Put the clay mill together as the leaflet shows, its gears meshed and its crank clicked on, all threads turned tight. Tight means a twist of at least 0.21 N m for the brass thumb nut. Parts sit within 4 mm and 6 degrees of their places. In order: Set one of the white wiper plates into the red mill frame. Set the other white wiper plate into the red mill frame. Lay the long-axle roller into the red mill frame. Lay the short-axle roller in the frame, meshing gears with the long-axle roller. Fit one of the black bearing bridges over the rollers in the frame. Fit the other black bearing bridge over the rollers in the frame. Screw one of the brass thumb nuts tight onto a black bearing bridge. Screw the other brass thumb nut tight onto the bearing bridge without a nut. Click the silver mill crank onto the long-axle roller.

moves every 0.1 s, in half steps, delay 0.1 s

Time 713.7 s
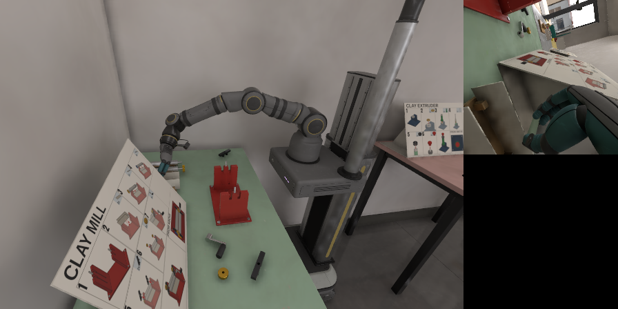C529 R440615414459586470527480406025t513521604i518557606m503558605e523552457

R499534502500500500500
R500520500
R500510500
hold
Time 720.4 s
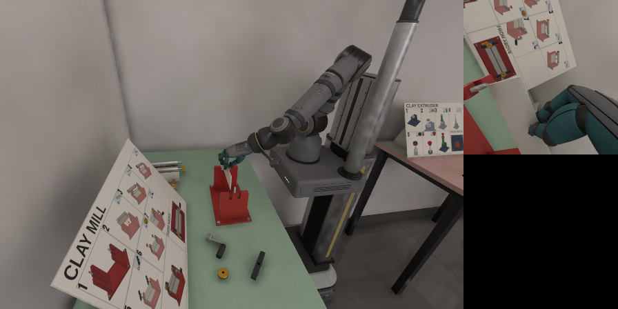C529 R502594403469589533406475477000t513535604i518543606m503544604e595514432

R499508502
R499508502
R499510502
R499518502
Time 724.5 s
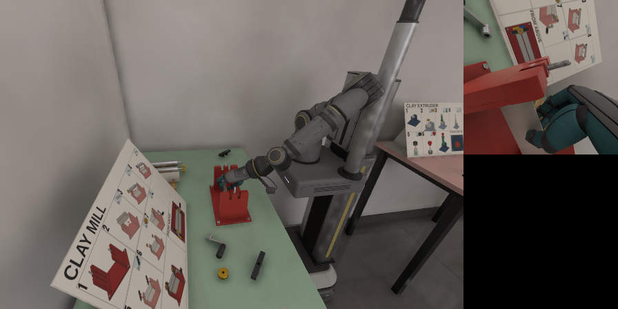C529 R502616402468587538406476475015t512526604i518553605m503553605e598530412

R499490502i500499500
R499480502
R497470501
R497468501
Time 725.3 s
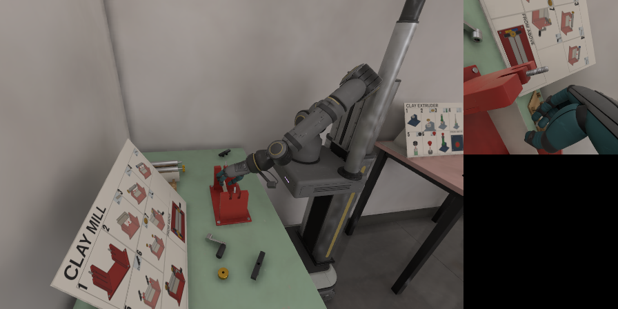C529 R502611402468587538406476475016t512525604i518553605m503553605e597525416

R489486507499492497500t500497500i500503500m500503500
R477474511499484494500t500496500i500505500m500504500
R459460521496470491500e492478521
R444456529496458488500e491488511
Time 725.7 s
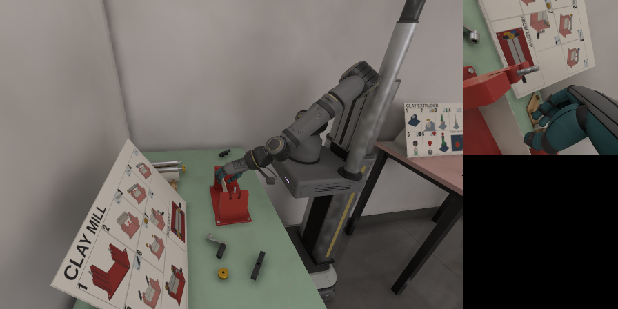C529 R500608403467587536407478470021t512523604i518556605m503556605e597524418

R431454535494446487500e490508486
R425450538494438487500e468516476
R420450542494434487500
R420450542495432490500
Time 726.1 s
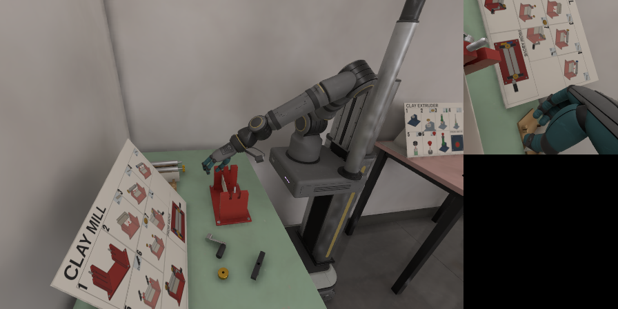C529 R488601408465591523419483444024t512522604i518558605m503557605e594523418

R417452543494432494500
R414454544494432499500
R414454544493432500500
R415456542493432503500
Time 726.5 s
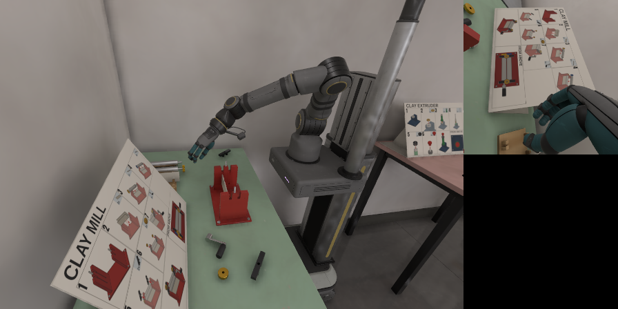C529 R475593414463593507446484417024t512521604i518558605m503557605e577522419

R417458543495432504500
R417462543495432509500e367548545
R417464543495432511500
R418468541496434514500
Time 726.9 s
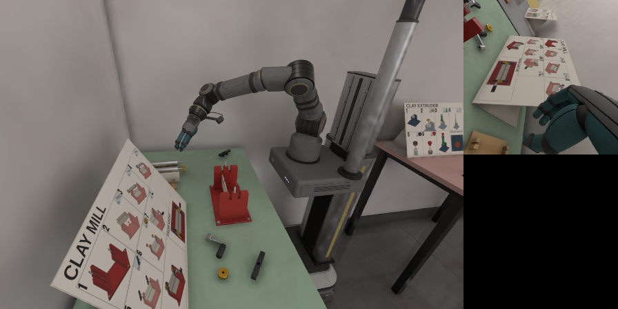C529 R461586421461591489483481403024t512521604i518558605m503557605e555526426

R426474539496440514500
R436480536496448514500
R450490528496460514500
R464498520497472512500
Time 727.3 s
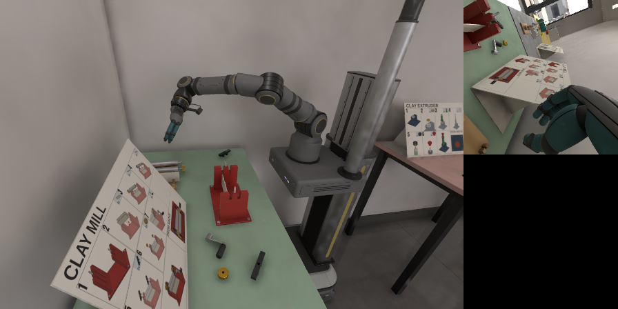C529 R448581426461588474518480404024t512521604i518558605m503557605e535537438

R479502511498484508500
hold
hold
R500498500
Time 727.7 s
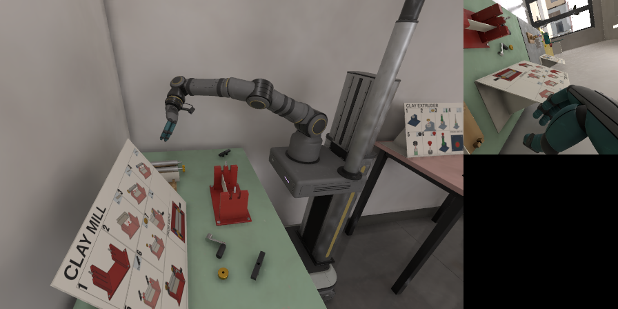C529 R445582428460586469529480406024t512521604i518558605m503557605e529544446

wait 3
B504500500
B513500500
B523500500
B524500500
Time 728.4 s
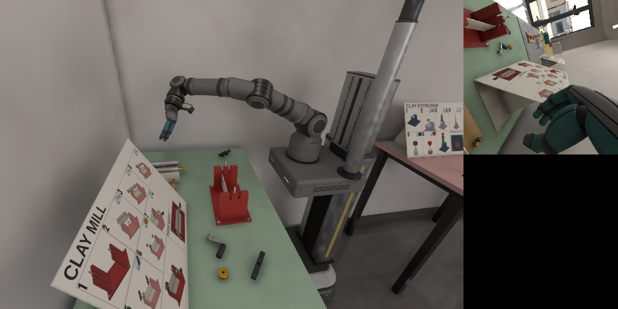C529 R444581428459586469528480406024t512521604i518558605m503557605e527543445

B515500500
hold
hold
hold
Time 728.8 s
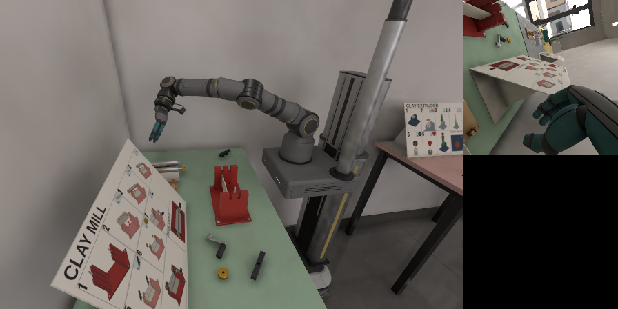C529 R436582426460586469528480406024t512521604i518558605m503557605e520543444

hold
hold
R500506500e500508500
R500520500e500522500
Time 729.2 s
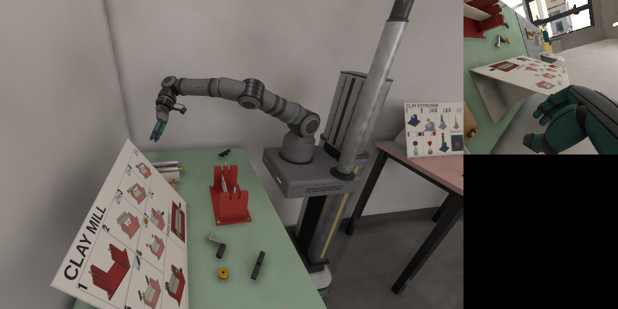C529 R437581427460586469528480406024t512521604i518558605m503557605e521543444

R500538500e500538500
R501554503e500550500
R501564503e499556497
R501562503e499556497
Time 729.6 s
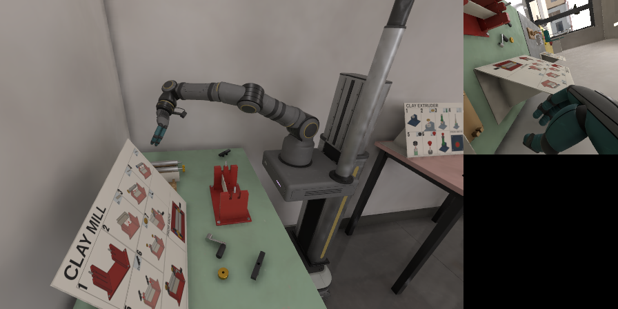C529 R437587426460586469528480406024t512521604i518558605m503557605e521548444

R500556500e500554500
R500554500e500554500
R500554500e500554500
R499552502e500554500
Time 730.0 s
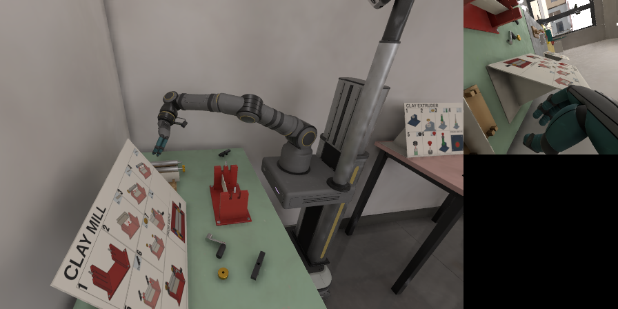C529 R437597427460586469528480406024t512521604i518558605m503557605e521558444

R500552500e500552500
R500550500e500552500
R502548501e500550500
R501538503e501550503
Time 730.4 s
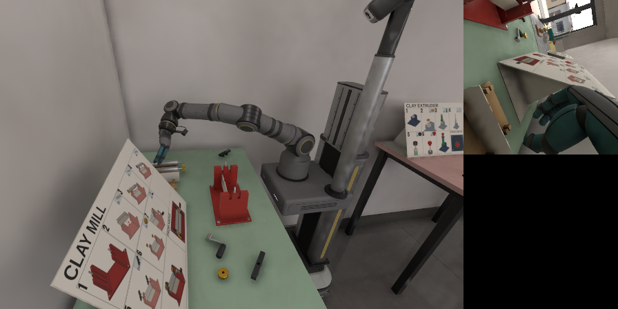C529 R437605427460586469528480406024t512521604i518558605m503557605e520567444

R499524502e501536503
hold
R500500500
hold
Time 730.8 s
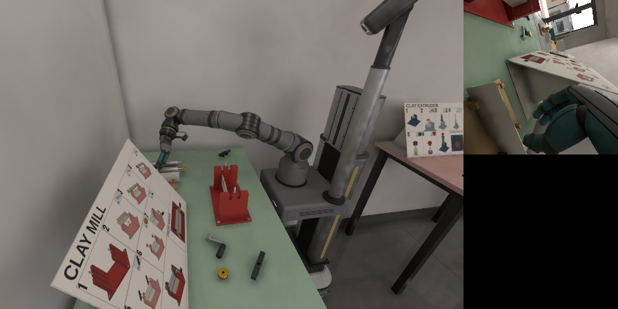C529 R437611427460586469528480406024t512521604i518558605m503557605e521574444

hold
hold
R501512498
R502524497
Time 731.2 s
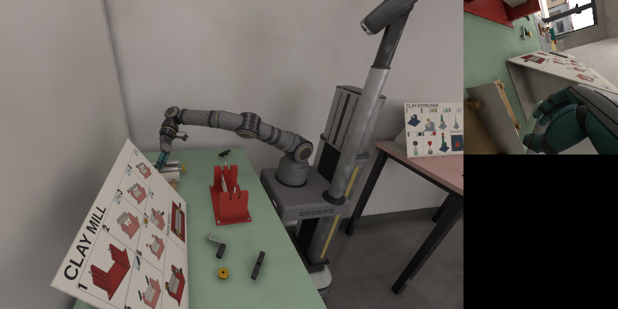C529 R437611427460586469528480406024t512521604i518558605m503557605e521573444

R502538497
R502544497
R501542498
R500534500
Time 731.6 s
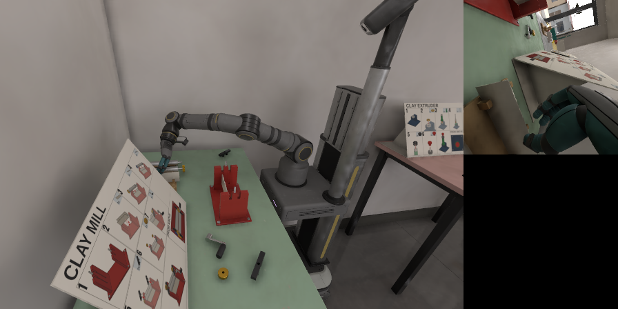C529 R437617426460586469528480406024t512521604i518558605m503557605e520574443

R499520502
R499510502
hold
hold
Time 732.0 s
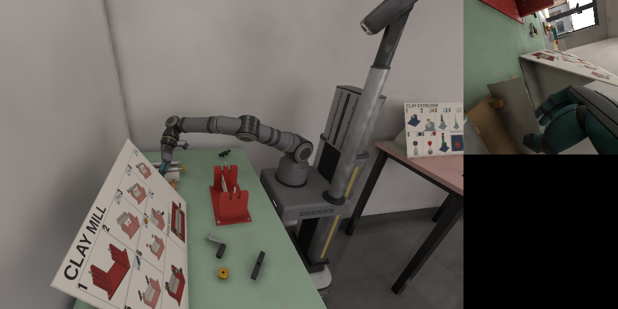C529 R437621426460586469528480406024t512521604i518558605m503557605e520576442

hold
R499498502500498500500
R499498502500496500500t500503500i500498500m500497500
Rt500506500i500495500m500495500
R500498500m500495500
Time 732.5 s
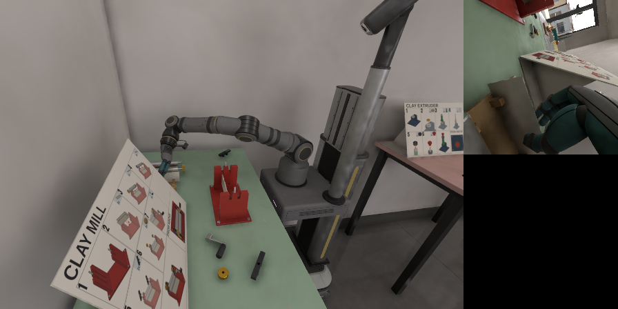C529 R437621426460586469530480407022t512523604i518557605m503556605e520576443

Rt500505500i500495500m500495500
Rt500504500i500495500m500495500
Rt500504500i500495500m500495500
Rt500504500i500495500m500495500
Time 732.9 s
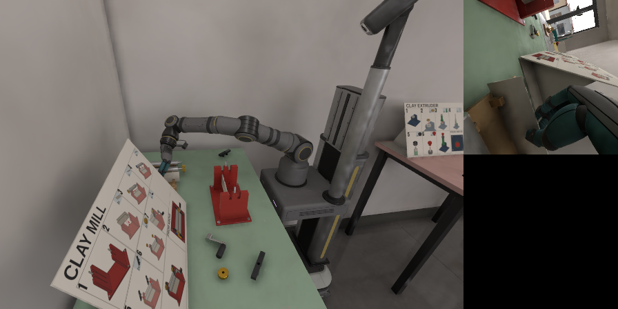C529 R437621426460586468530480407010t512529604i518551605m503550605e519576443

Rt500504500i500495500m500495500
Rt500505500i500495500m500494500
Rt501500500i500494500
Rt501509497i499494498m501496498
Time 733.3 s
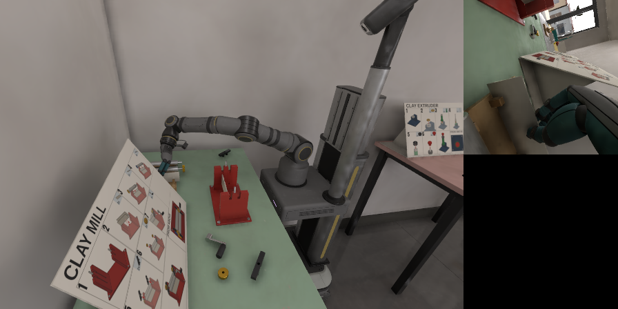C529 R437621426460586468530480407001t512532605i518545606m503545606e519576443

Rt504528486i498484491m501491494
Rt507542471i497475482m501486490
Rt508543466i498473480m501485489
R502496501t508542468m501483490
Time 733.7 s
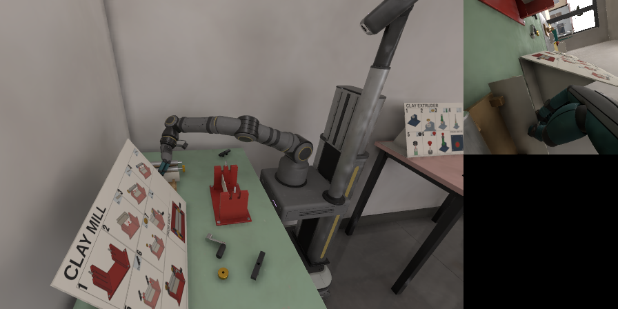C529 R437621426460586469530480407000t513534604i518543604m504544605e519576443

R502478501m501483489
R504456498i498472480m501482489
R519436493502512497500
R539428486502524492500e554432454
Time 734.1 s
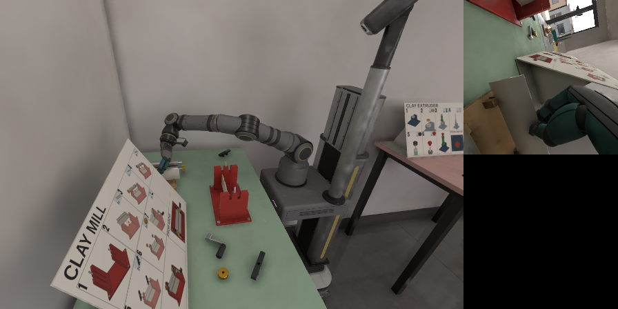C529 R437617426460586469530480407000t512535603i517544605m503544605e520575443

R566424477503542488500e592404430
R585422473502554485500e625394427
R597422468502562485500e654390440
R604428468503566488500e670400461
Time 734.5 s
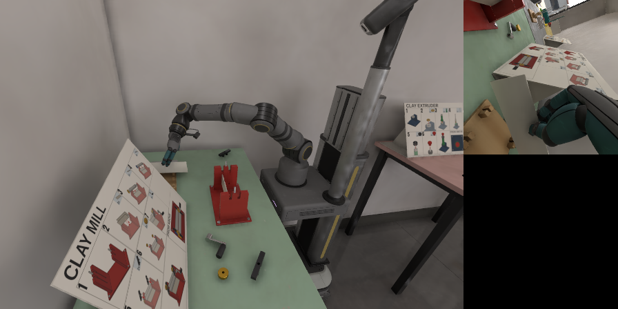C529 R448604422459589480505480402000t512535603i517544605m503544605e533561434

R599436469502564489500e673414489
R594446473504560490500e665438496
R590452473504560493500e654476475
R591452471505562496500e652518436
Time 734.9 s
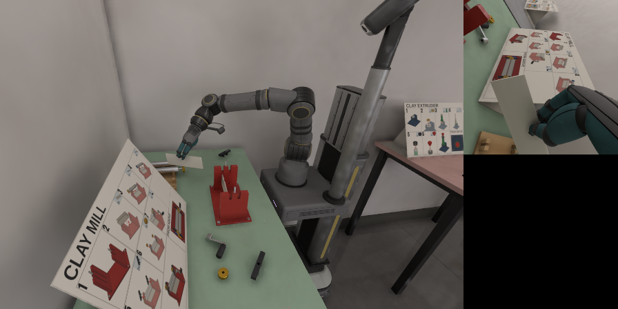C529 R464594418460592496469482407000t513535603i517544605m503544605e561546429

R595448467504564500500e653560409
R600444468504566505500
R602448464504568509500
R602456464504568512500e618650408
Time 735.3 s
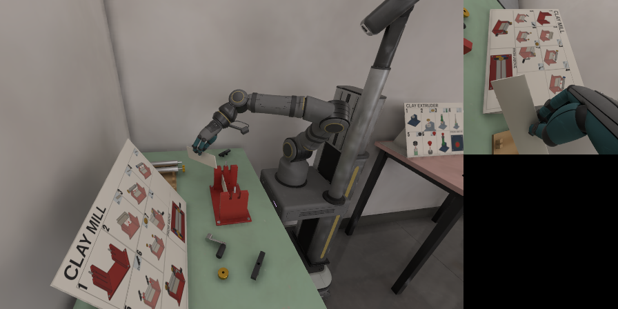C529 R481586413462592512437484424000t513535603i517544605m503544605e586552417

R603470462505568515500e593674418
R602484464507566516500e563694428
R595510464506562518500e534706446
R584540470506556518500
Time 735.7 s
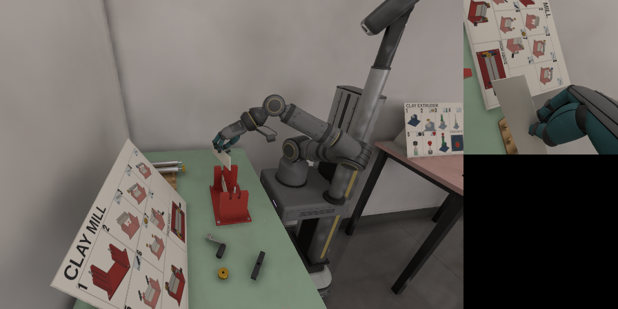C529 R496581408462589527416480450000t513535603i517544605m503544605e604578403

R560564478506542513500e503678488
R535572489505526508500e494638501
R512558496e485596502
R500536500e489548503
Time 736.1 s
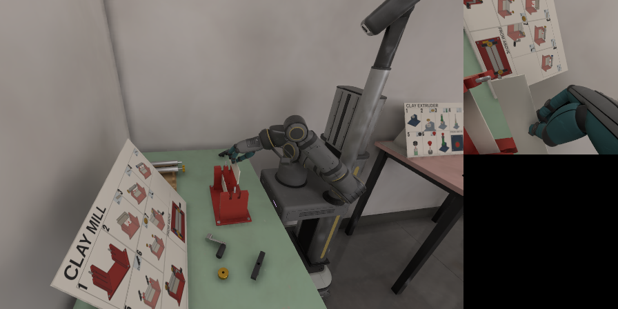C529 R509591404463584539408472473000t513535603i517544605m503544605e606609400

hold
hold
hold
Rt507540469i498472481m502482488
hold
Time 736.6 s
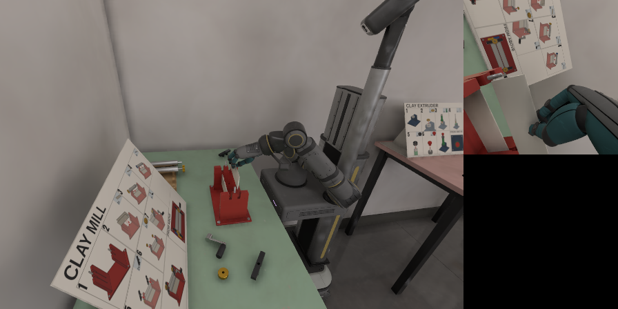C529 R509594404464584540407473474000t513535603i517544605m503544605e605615400

hold
R497500501
R498500499
hold
hold
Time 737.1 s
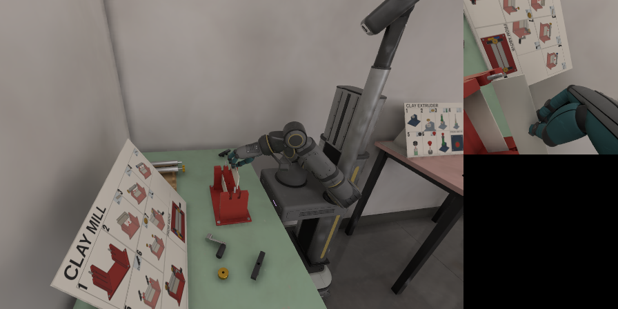C529 R508594404464584540407473474000t512535603i517544605m503544605e605615400

hold
R496500502498498496500
R495500504497496493500
R495500504494496491500
R495500504494496491500e504470498
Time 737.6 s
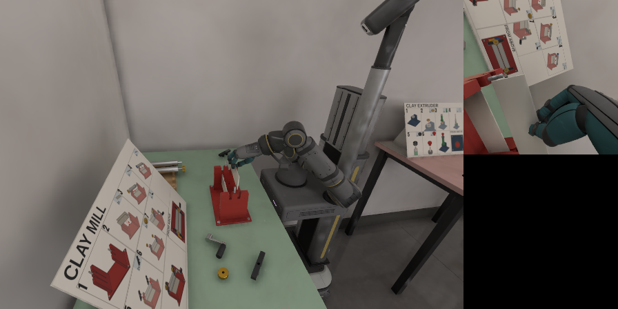C529 R508594404465585539407474473000t512535603i517544605m503544605e605614400

R497502505
R498506503498498496500e500494500
R499508502e496508500
R497510501
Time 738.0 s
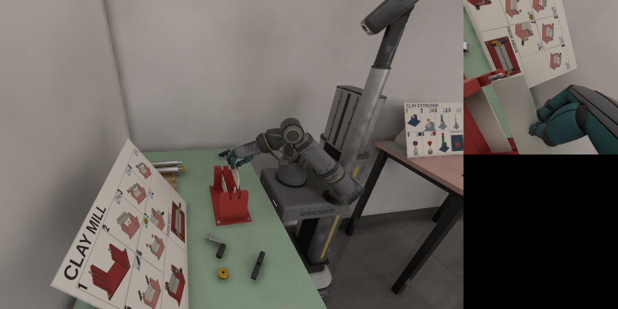C529 R508594404467587536407477472000t512535603i517544605m503544605e606610400

R498508503
R498510503
R499518502
R497528501e497530505
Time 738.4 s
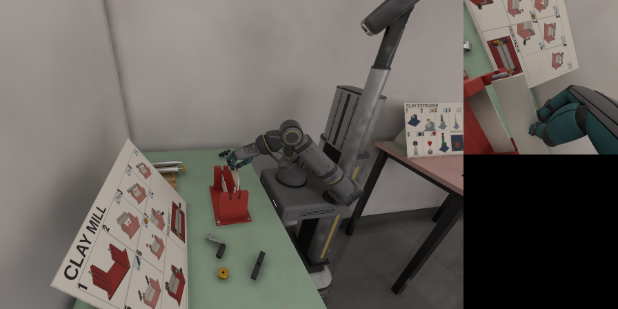C529 R508596404468587536407477472000t512535603i517544605m503544605e605612400

R497528501e497532505
R497522501e495526504
R499514502e496514502
R499508502e499508502
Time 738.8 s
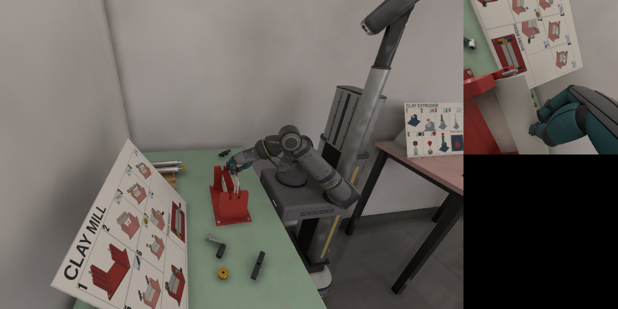C529 R508600404467587536407477472000t512535603i517544605m503544605e605616401

R498504503
R498502503
R497502505t507540470m502481487
R497504505503500499500
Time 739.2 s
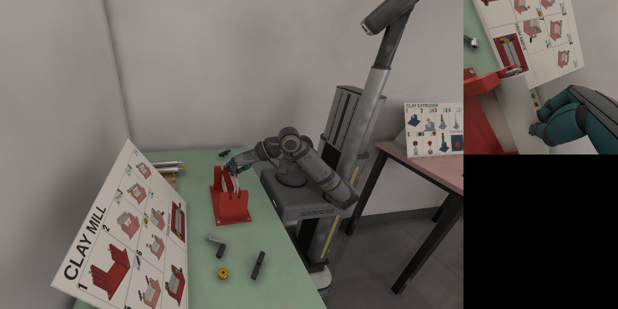C529 R508601404468587536407477472000t512535603i517544605m503544605e605618401

R498508503504500500500
R500512500509500501500e492526505
R499518497509500501500e496532507
R499520497509500501500e493532507
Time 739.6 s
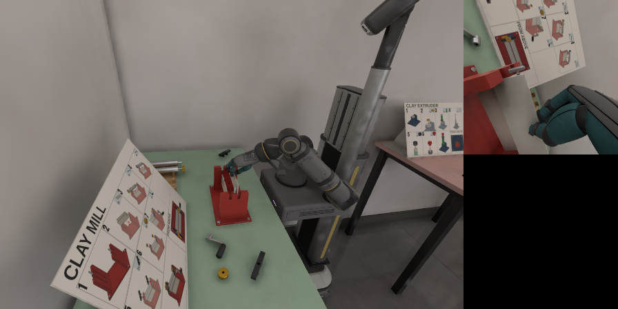C529 R508603405467587538407477472000t512535603i517544605m503544605e605619401

R499522497
R498518499
R498514499
R497506501
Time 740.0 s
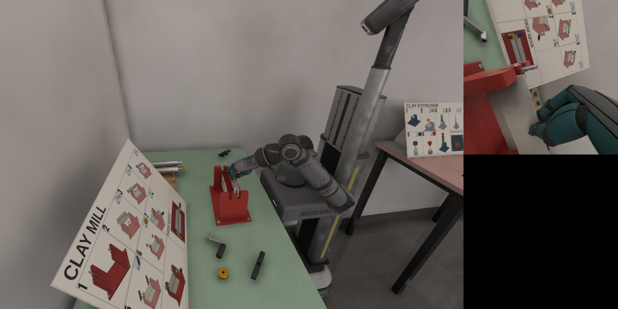C529 R508606404467585542407478471000t512535603i517543605m504544605e604624403

hold
hold
R499512502i497473482e494520506
R499524502e494532510
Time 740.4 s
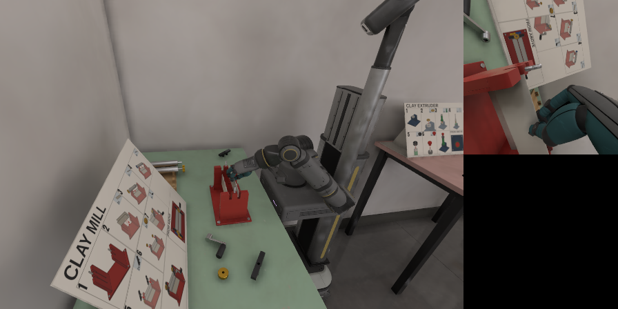C529 R508607404467585542407478471000t512535603i517543605m504544605e605624403

R497526501
R497516501
hold
hold
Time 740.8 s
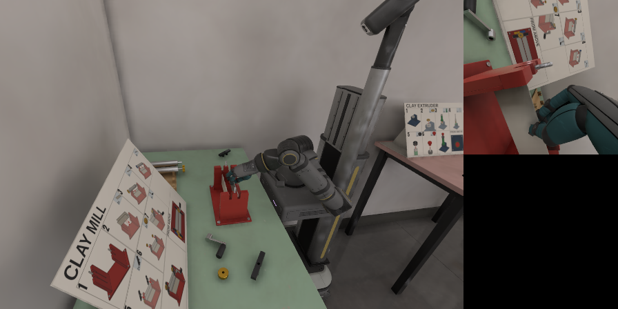C529 R508611404467585541407478471000t512535603i518543605m504544605e604628404

hold
R499504502
R499516502e502516501
R499528502e502530501
R497532501e500534500
R497522501e499524497
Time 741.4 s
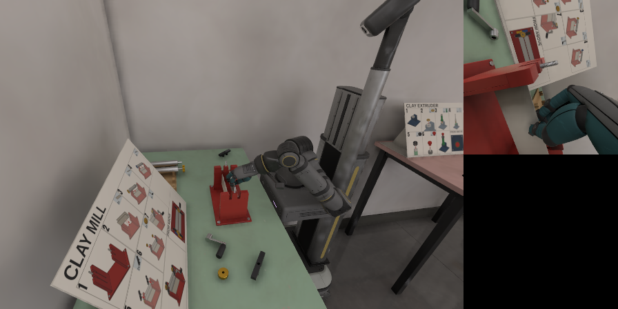C529 R508613404467585542407478471000t513535603i518543605m504544605e604631405

hold
hold
Ri497474483m502480486
hold
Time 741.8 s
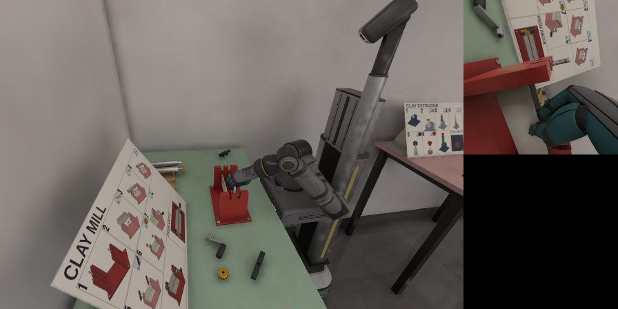C529 R508616404467585541407478471000t512535603i518543605m503544605e604633404

hold
Rt503527485i498483491m501487492
Rt500505498i500497499m501498499
Rt500499500i500501500m500501500
Rt500499500i500501500m499501500
Rt500499500i500502500m499502500
R498500503t500498500i500502500m500502500
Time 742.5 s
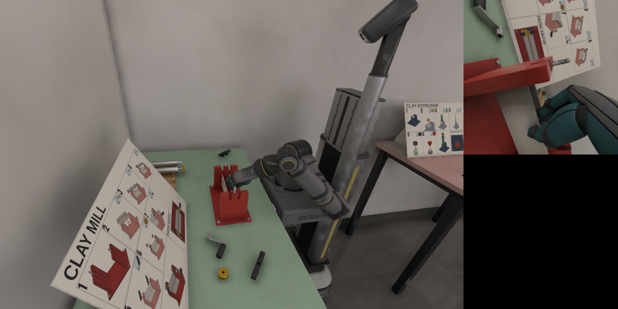C529 R508616404467585541407478471002t512532604i518546605m503546606e604633404

Rt500494500i500507500m500508500
Rt501493500m500506500
hold
Rt500498500
R499492502
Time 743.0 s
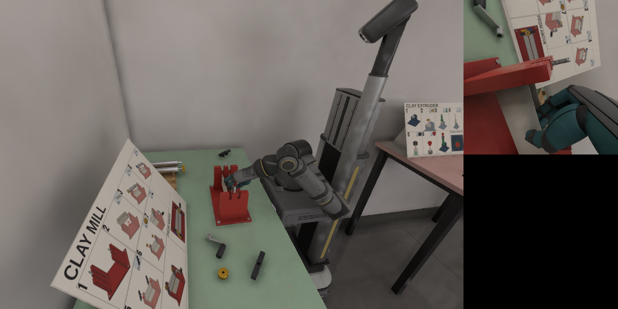C529 R508616404467585541407478471013t513527604i518552605m503552605e604633404

R499470502
R499448502t500500501e509446482
R497430501e509426477
R498432503e512424481
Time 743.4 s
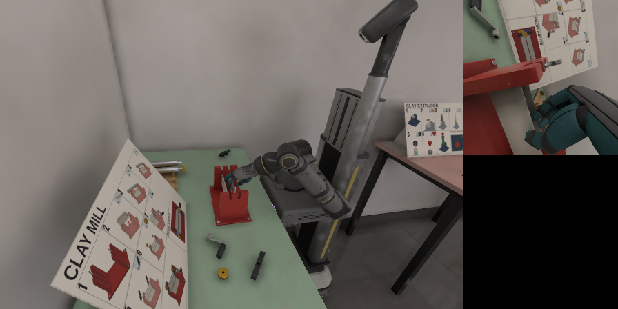C529 R508612404467585541407478471015t512526604i518553605m503553606e604630403

R496454502e505450489
R499478502
hold
hold
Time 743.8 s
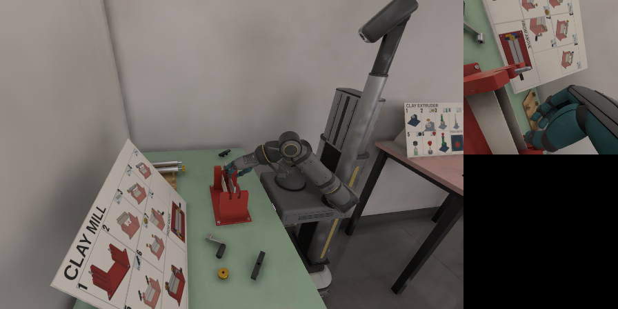C529 R508603404467585541407478471015t512525605i518553605m503553606e605620400

hold
R492480505500496500500t500496500i500504500m500504500e507472497
R483458508501492498500t500491500i500509500m500510500e502434492
R460438522502480492500t500487500i500513500m500513500
